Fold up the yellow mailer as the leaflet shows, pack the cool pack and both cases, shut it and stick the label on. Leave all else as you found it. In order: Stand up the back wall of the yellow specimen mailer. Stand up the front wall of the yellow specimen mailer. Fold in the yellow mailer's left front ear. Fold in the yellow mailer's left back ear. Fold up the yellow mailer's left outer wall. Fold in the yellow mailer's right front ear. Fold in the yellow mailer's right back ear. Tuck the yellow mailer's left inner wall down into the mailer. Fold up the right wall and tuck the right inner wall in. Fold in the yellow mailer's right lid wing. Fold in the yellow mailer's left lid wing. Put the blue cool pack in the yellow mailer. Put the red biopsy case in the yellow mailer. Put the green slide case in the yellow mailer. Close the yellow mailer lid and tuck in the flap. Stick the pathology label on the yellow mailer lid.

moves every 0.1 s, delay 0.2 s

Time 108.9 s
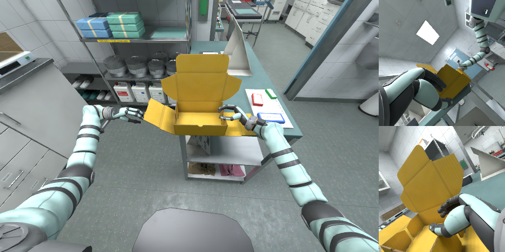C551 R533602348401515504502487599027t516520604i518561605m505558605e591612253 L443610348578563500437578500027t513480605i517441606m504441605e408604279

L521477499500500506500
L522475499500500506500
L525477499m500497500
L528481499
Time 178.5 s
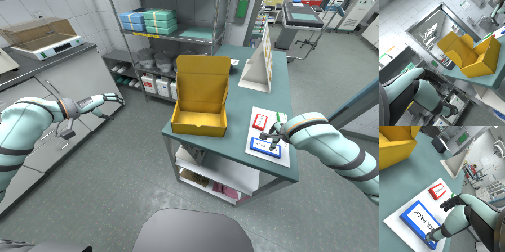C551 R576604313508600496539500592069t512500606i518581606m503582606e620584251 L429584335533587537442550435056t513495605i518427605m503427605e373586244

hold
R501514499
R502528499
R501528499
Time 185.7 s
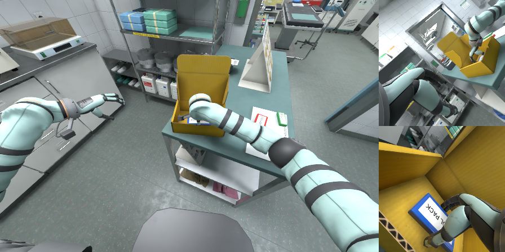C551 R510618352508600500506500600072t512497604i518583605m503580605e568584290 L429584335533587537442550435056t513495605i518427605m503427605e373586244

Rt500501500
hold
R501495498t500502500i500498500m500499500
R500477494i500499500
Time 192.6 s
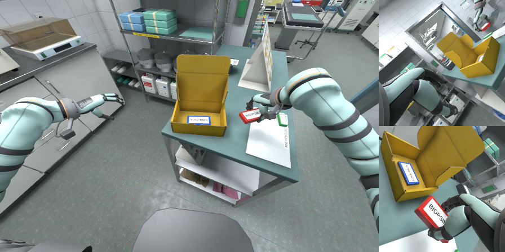C551 R558588331509600502476500597044t513511605i518568605m504569605e613578267 L429584336533587537442550435056t513495605i518427605m503427605e373586244

R439504500500512501500e455490542
R436504506e448496538
R440504508e448500530
R464502505
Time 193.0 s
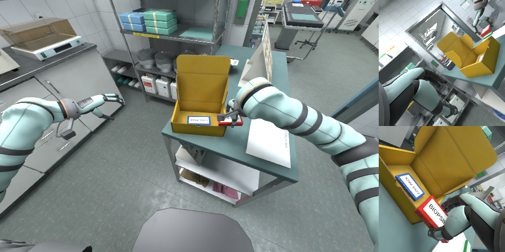C551 R534591329510600500501500600044t513511605i518568605m504569605e600572282 L429584336533587537442550435056t513495605i518427605m503427605e373586244

R489500501
hold
hold
hold
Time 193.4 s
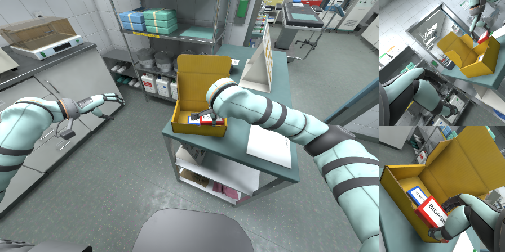C551 R521592331509600500501500600044t513511605i518568605m504569605e586571290 L429584335533587537443550435056t513495605i518427605m503427605e373586244

R500498499
R491499506500501501500
R475501520500503501500
R470506531500503500500
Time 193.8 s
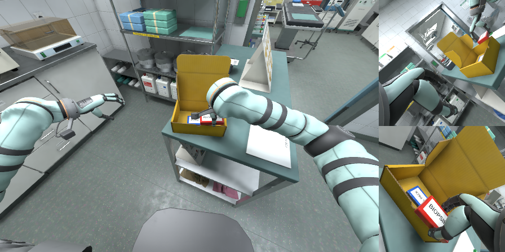C551 R520592332509600500501500600044t513511605i518568605m504569605e586571290 L429584335533587537442550435056t513495605i518427605m503427605e373586244

R479515538
R490527533501501500500t503526494
R499539520
R503540509
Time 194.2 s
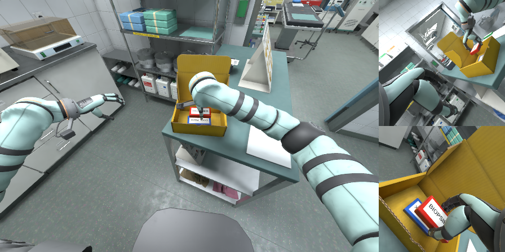C551 R510597346509600499505501600044t513511605i518568605m504569605e573572294 L429584335533587537443550435056t513495605i518427605m503427605e373586244

R502531503
R501518500
hold
hold
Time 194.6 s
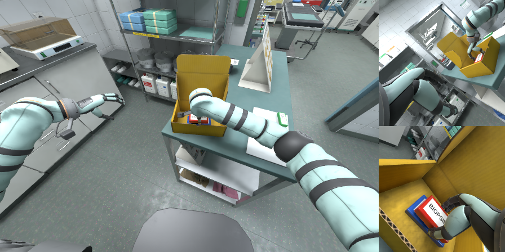C551 R510613350509600499505500600044t514512605i518568605m504569605e570579292 L429584335533587537442550435056t513495605i518427605m503427605e373586244

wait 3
Rt501513498i499491499m500495499
Rt499500500i500499500m500499500
Rt500499500i500501500m500501500
Rt500499500i500502500m500502500
Rt500499500i500503500m500503500
R501499499t500498500i500503500m500503500
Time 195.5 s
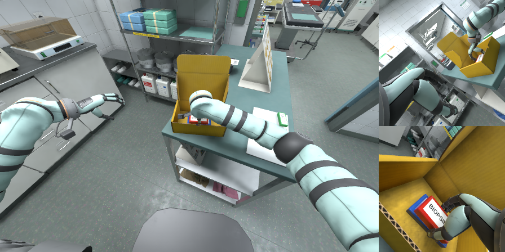C551 R510614350509600500505500600048t513509605i518570605m504569605e571580291 L429584335533587537442550435056t513495605i518427605m503427605e373586244

Rt500491500i500507500m500508500
Rt500493500i500505500m500505500
hold
hold
hold
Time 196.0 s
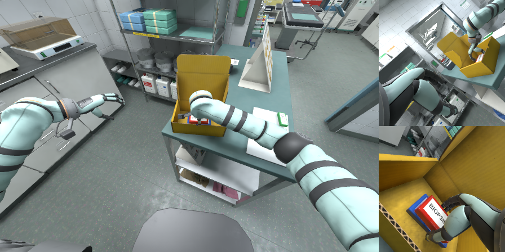C551 R510614350509600500505500600061t513503605i518576605m504576605e571580291 L429584335533587537442550435056t513495605i518427605m503427605e373586244

Rt499500500
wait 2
R499476494t500504500i500494500m500495500
R499455487
R506452473t500504500m500495500e510483505
R516460461t500504500e522485501
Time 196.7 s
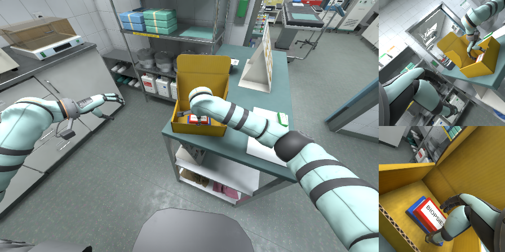C551 R509607349509600500505500600058t513503605i518574605m504574605e570579292 L429584335533587537442550435056t513495605i518427605m503427605e373586244

R532472458t500510500i499493500m500497500
R548483462t500501500i500499500m500499500
R560491473t500507500i500495500m500497500e554498477
R566496483499500500500t500498500i500503500m500501500e554506468
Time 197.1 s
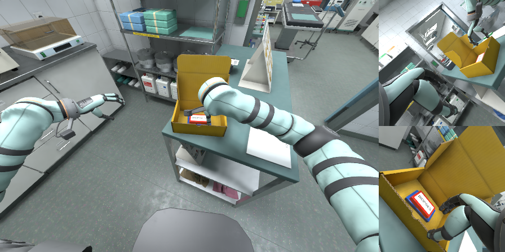C551 R519593334508600501505499600046t513510605i518568605m504570605e581573292 L429584335534586537443550435056t513495605i518427605m503427605e373586244

R568498492499496500500m500501500e551512459
R568497498499490499500e546514454
R564496504499482499500e537514454
R558496509499476499500e527514459
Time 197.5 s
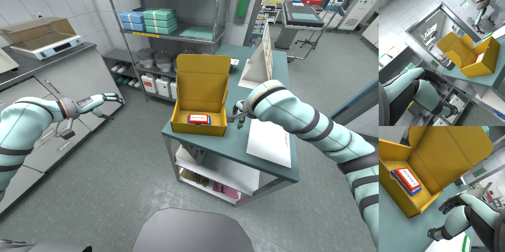C551 R547591328507600500500500600047t513510605i518569605m504570605e604575277 L429583335533587537442550435056t513495605i518427605m503427605e373586244

R551495514501473499500
R545496517501471499500
R543496518501471499500
R542496519501472499500e498499504
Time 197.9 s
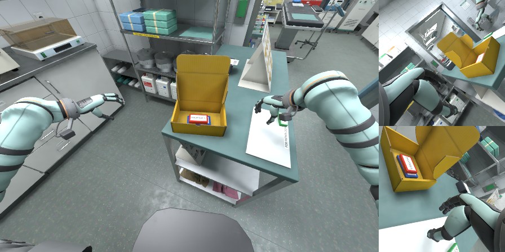C551 R571590333507600503464500593049t513509605i518570605m504570605e616581260 L429583335533587537442550435056t513495605i518427605m503427605e373586244

R542497519500472499500e494496513
R543498519500471499500e492490520
R543506520501471499500
R542515519501472499500
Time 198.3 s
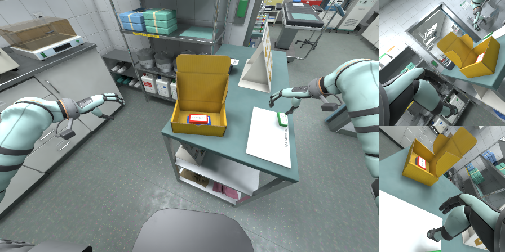C551 R590589341505600505428500570049t513509605i518570605m504570605e616580261 L429583335533587537442550435056t513495605i518427605m503427605e373586244

R536524516501476498500
R531532514501479498500
R524530510500483498500
R511515504500491498500
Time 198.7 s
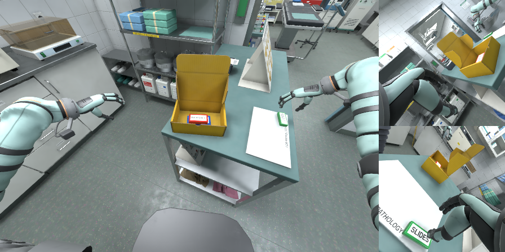C551 R607597350501600508407498537049t513509605i518570605m504570605e611573272 L429583335533587537442550435056t513495605i518427605m503427605e372586244

hold
R500498498
hold
hold
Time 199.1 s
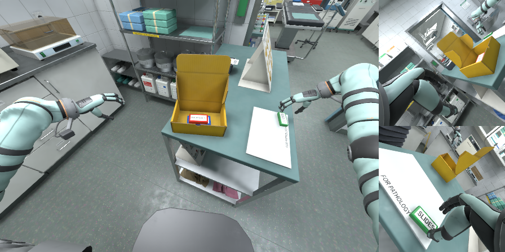C551 R611604352501600508403499526049t513509605i518570605m504570605e605567279 L429583335533587537442550435056t513495605i518427605m503427605e372586244

R499514499
R499528499500501500500
R500528498
R500521498
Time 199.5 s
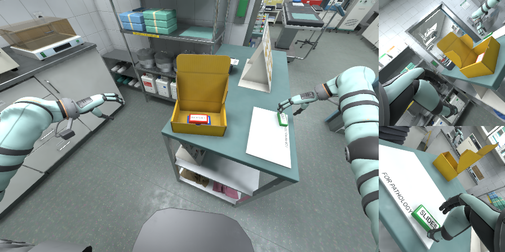C551 R611608352502600508403500526049t513509605i518570605m504570605e605568280 L429583335533587537442550435056t513495605i518427605m503427605e372586244

R500511498
hold
hold
hold
